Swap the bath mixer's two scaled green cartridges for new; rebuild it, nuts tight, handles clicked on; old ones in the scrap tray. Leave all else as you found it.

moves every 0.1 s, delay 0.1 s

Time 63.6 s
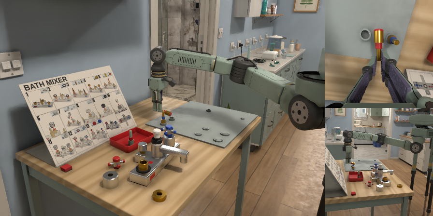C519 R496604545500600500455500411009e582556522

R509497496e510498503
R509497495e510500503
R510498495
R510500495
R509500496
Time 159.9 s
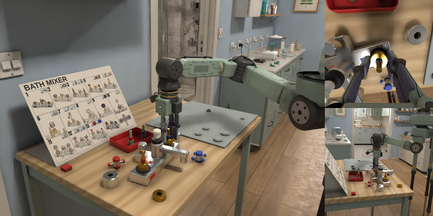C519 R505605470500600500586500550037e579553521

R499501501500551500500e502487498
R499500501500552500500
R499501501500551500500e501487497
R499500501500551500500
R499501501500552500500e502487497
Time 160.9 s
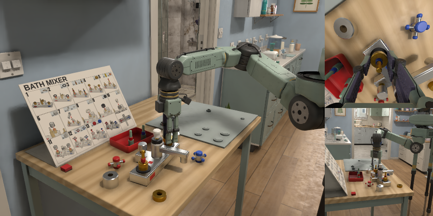C519 R505605470500600500516500401037e582540518

R500501501500551500500
R500501501500551500500e500500500
R500501501500551500500e500503501
R500501501500552500500
R500501501499550500500e502498500
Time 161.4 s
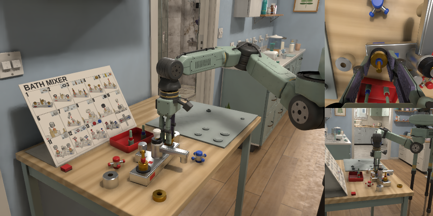C519 R505605470500600500429500430038e582540518

R499500502500539500500e500505502
R500500501501527500500
R499500502501516500500
R500500502500506500500
hold
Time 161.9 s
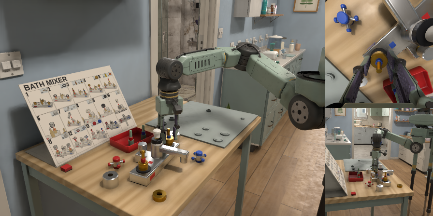C519 R505605470500600500406500465037e581541519

hold
R500500502501501501515
R500500502501501501511
R500500501
hold
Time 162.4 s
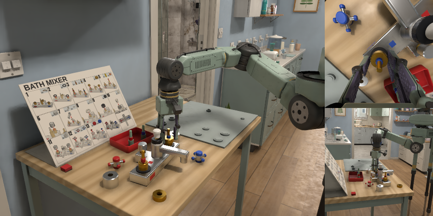C519 R505605471500600500406500466048e582541519

R500494500
R500481500
R500471500500499500500
R500466501500498499500
R502470509500494499517
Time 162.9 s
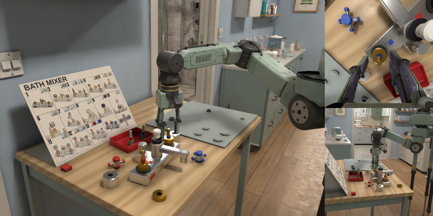C519 R505596471499600500406500466048e582537517

R505482522500488500500e514498504
R507494532500485500500e520504508
R508502536500483500500
R508510536500482500500
R507518533500483500500
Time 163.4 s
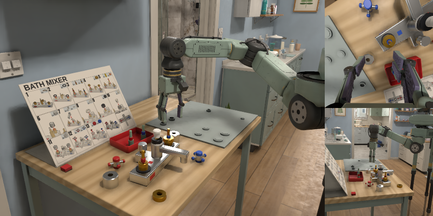C519 R509591487499600500420499440065e592541522

R506526527500483499500
R504531518501483499500e509518507
R502530510501486500500e506515505
R501522504500490500500e502512503
R500513502500494500500
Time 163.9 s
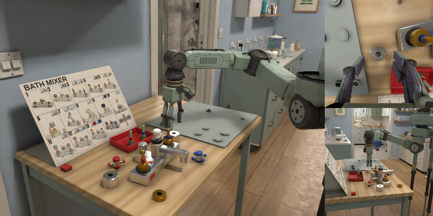C519 R511605496500600500439500420065e596550525

hold
hold
hold
hold
R501511499
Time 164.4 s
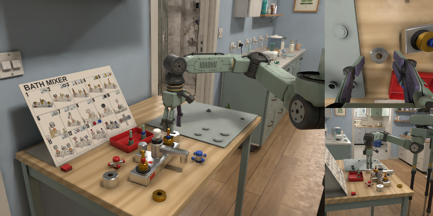C519 R511606496500600500441500419065e596551525

R501521499500500500487
R500521500
R500515500
R500508500
R500503500
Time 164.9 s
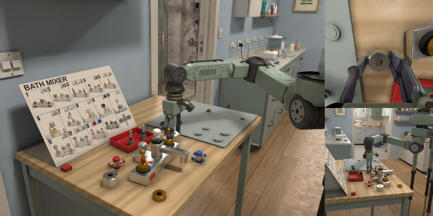C519 R511615496500600500441500419052e596556526

hold
R500500500500500500460
R500500500500500500460
R500500500500500500460
R500500500500500500460
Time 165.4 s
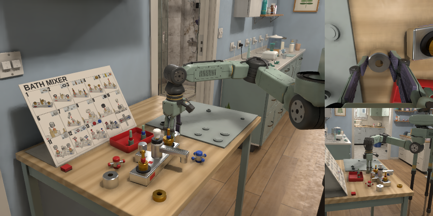C519 R511615496500600500441500419046e596556526

R500500500500500500490
R500500500500500500490
R500500500500500500490
hold
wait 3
R500488500500496500500e501491499
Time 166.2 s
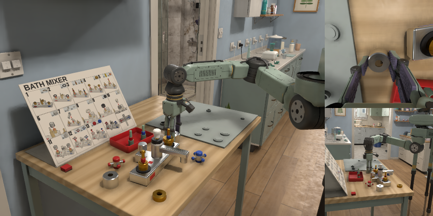C519 R511615496500600500441500419045e596556526

R500476499500492500500
R499466496500489500500
R498461492500485500500
R497461486500483500500e491481494
R495464479500483500500
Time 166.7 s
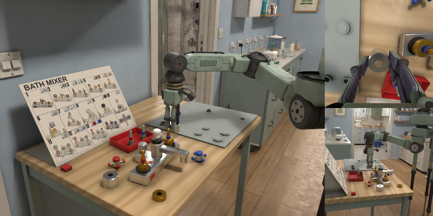C519 R510600494500600500459500409045e594548524

R493471471500483500500
R492480466500484500500
R492489464500485500500e478493491
R493497467500487499500e479495491
R494501474500489500500
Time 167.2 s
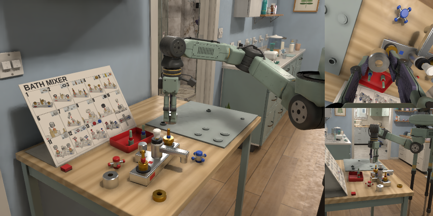C519 R506588477500600500488500401045e583543520

R496503484500493500500
R498502493499497500500
hold
R500500500
hold
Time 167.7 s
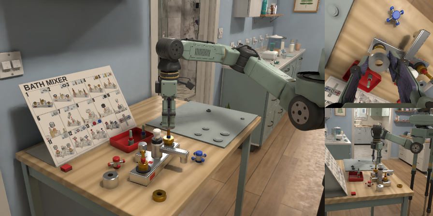C519 R505589471500600500497500400045e580544519

R500501500
R500506500
R500512499
R500521499
R500527500e500511503
R500527501e501510503
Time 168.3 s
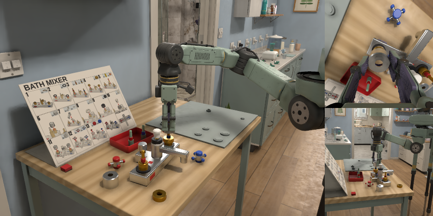C519 R505598470500600500497500400045e579548520

R500524500
R500518500
R500512500
R500506500
hold
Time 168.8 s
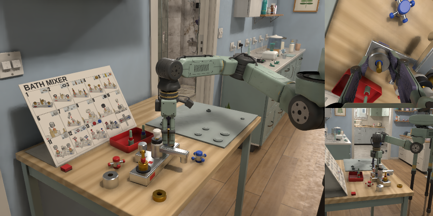C519 R505606470500600500497500400045e580552521

hold
R500501500500500500514
R500501500500500500511
hold
hold
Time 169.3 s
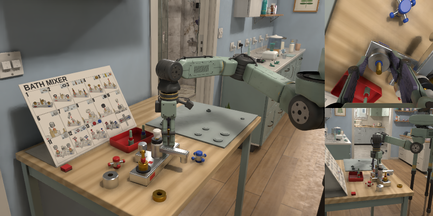C519 R505606470500600500497500400056e579552521

R500493500
R500482500
R500471500500499500500
R500466500e501481496
R506469496500497500520
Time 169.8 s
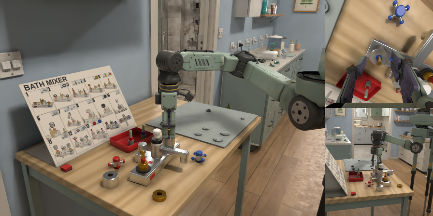C519 R505595470500600500498500400056e580547520

R518479491500492500500
R530489485500488500500
R539499480500485500500e517501506
R541510479500484499500e517505507
R538520481500484499500
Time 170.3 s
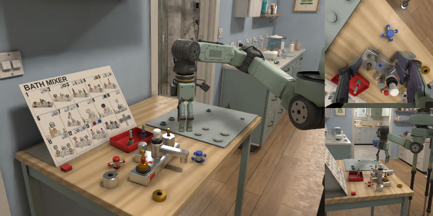C519 R523592461499600501523501403076e587545522

R530527485500485499500
R520532489499486499500
R511529493499489499500
R505522498500492500500
R501513500500495500500
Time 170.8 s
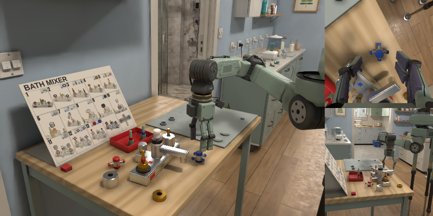C519 R531606457500600500543501410076e590555525

R500505500
hold
hold
R500507500e501499500
R500515500
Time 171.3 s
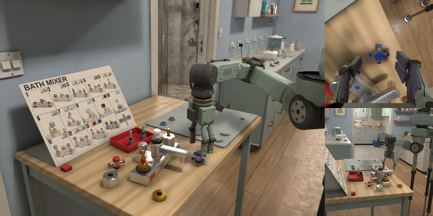C519 R531608457500600500544500410076e590556525

R501519500
R501520500500500500487
R500516500
R500510500
R500505500
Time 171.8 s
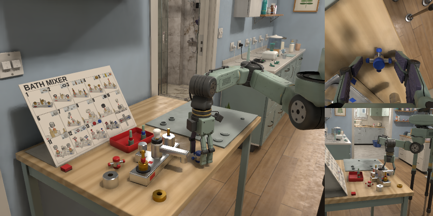C519 R531617457500600500544500410066e590561525

hold
hold
R500499500500500500460
R500499500500500500460
R500500500500500500460
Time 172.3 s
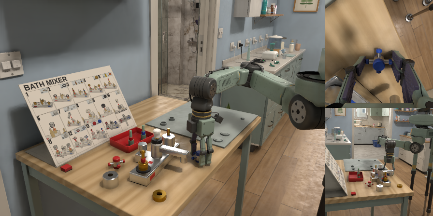C519 R531617457500600500544500410057e590561525

R500500500500500500490
R500500500500500500490
R500500500500500500490
hold
hold
R499488500500497500500
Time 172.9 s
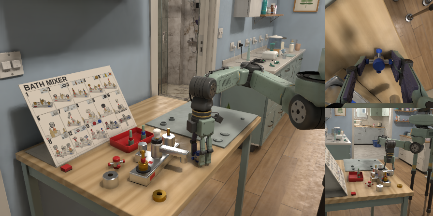C519 R531617457500600500544500410056e590561525

R498474501500492500500
R496464502500487500500e499483498
R492459504500484500500
R484461508500483500500e493483495
R477465512500482500500e494474493
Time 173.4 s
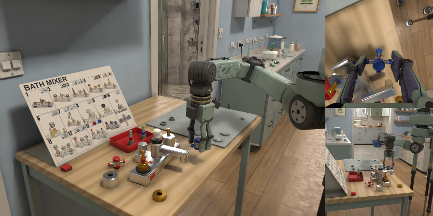C519 R527598459499600500565500424056e588553524

R471474515500482500500e490478492
R465481518500482500500e486489493
R464492518500484500500e486489492
R466497517501485501500e487489492
R475501513501488501500e489497495
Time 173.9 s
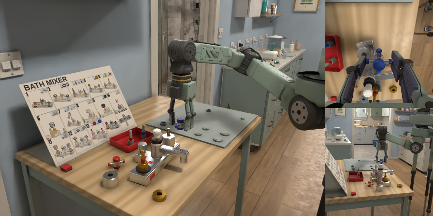C519 R509589468501600500586499449056e581544520

R484504509501493501500e493502498
R492503505500497501500
hold
hold
hold
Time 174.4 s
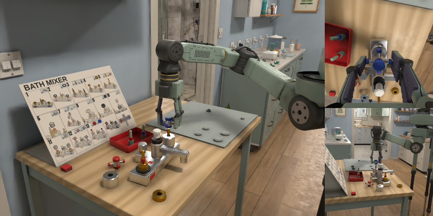C519 R505590471500600500589500455056e580545519

R500505500
R500511499
R500515500
R500517500
R500515500500499500500
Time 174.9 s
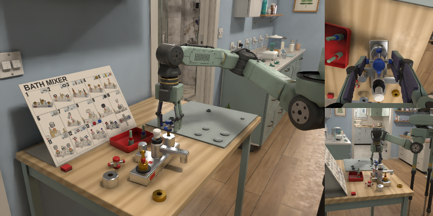C519 R505595471500600500589500455056e579549520

R500511500
R500506500
R500503500
R500501500
R500499500
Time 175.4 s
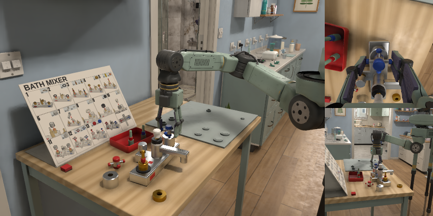C519 R505599470500600500590500456056e579550520

R500498500
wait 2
R500500500e500496499
R500501500500500500514
R500501500500500500510
hold
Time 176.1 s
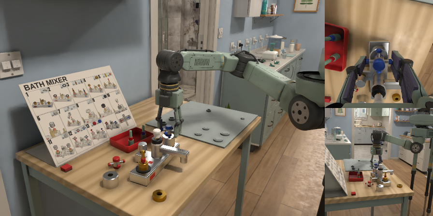C519 R505599470500600500590500456063e580549520

hold
hold
hold
R500488500
R500475499
R500467495500496500500
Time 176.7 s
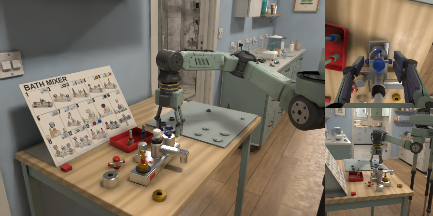C519 R505593470500600500590500455067e579547520

R499467488500491500490e493483492
R496477474500487500500e484485488
R495488461500485500500
R494496455500483500500
R494499453500482500500e470497481
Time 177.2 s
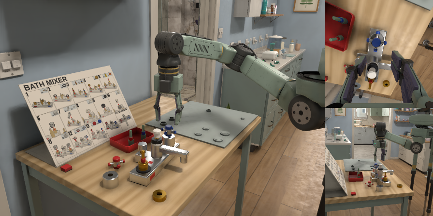C519 R503583457500600500597500476057e569542513

R495500454500483500500e470495478
R495501453500482500500e470498477
R494503454500482500500
R494505454500483500500
R495510454499483500500e472505474
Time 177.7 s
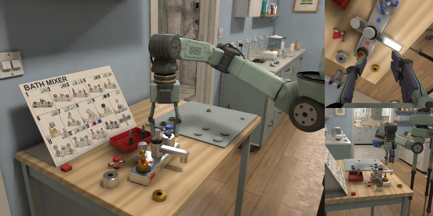C519 R500584428500600501599500513057e552541499

R495516456499482500500e475506475
R495523462499483501500
R496530467500483501500
R498535477500483500500
R499535486499485500500e490519493
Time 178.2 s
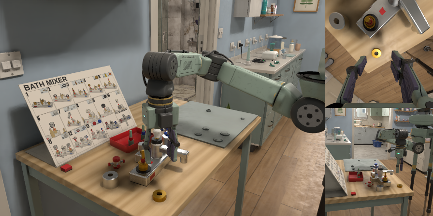C519 R498596410500600501591499542057e539549487

R499528493499489500500e496513499
R500518498499493501500
R500509500
hold
R500500500500500500500
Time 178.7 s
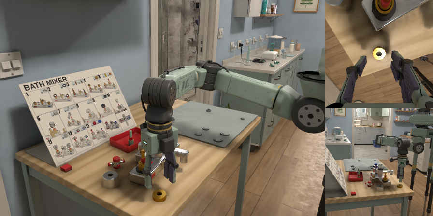C519 R497607407500600500583500555057e538553487

hold
R500501500
R500508500
R500515501
R500520501
R500520500500500500487
R500517500
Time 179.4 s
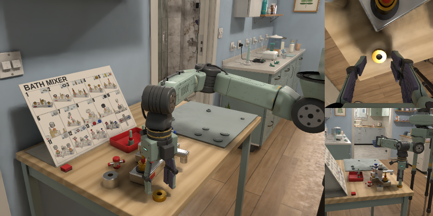C519 R497615407500600500583500555055e538558488

R500511500
R500505500
hold
hold
R500500500500500500460
R500500500500500500460
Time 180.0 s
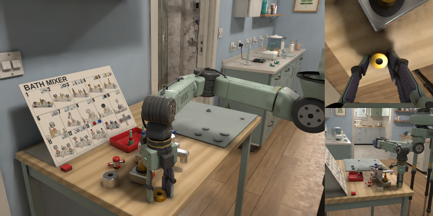C519 R497618407500600500583500555044e538559488

R500500500500500500460
R500500500500500500462
hold
hold
hold
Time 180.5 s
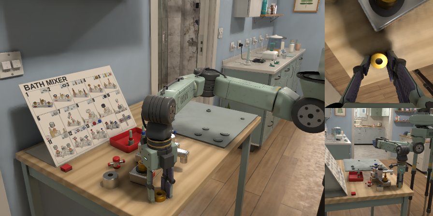C519 R497618407500600500583500556037e538559488

hold
R500489501500497500500e501492500
R500476501500493500500e501485498
R498466503500488500500e502484499
R496461506500485500500e503484500
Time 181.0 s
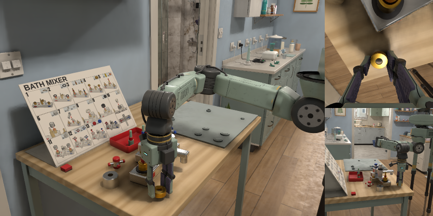C519 R497611407500600500579500562037e538555488

R493461512500484500500e505484502
R491464518500483500500
R486471525500483500500
R483480530501484500500e508494509
R481489532501485500500e511487510
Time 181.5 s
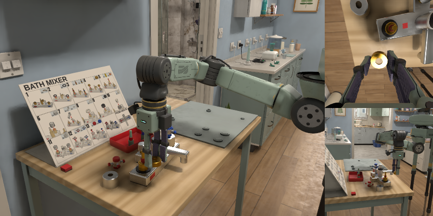C519 R492592417500600500556500583037e542549491

R483495530500486500500e511487509
R487500523500489500500e507496507
R492503514500493500500e503503505
R496503507
R499501502500499501500
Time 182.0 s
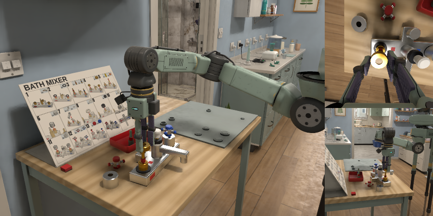C519 R485591430500600500538500593037e545547495

hold
hold
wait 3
R500500499
hold
hold
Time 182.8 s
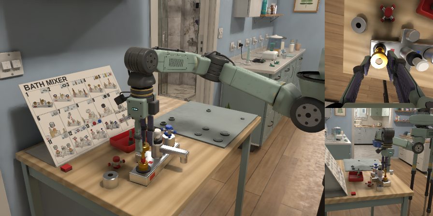C519 R485591429500600500537500593037e545547495

hold
R500504501
R500510502
R500517502
R500520501
R500519500e499507501
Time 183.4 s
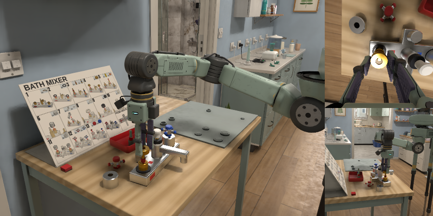C519 R485598430500600500537500593037e545551496

R500516500e500504501
R500513500
R500509500500500500500
R500505500
hold
